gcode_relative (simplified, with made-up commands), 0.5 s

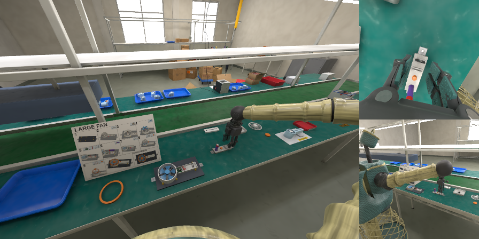R 640 -449 63, 1 -1 -100, -99 -14 0, 46. Head -10 36. Camera 137 -17 658, 80 -14 -58, -18 -98 0

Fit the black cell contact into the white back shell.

G91 G1 X-0.2 Y0.4 Z-19.3 A0.1 B0.0 C0.5 S40.2
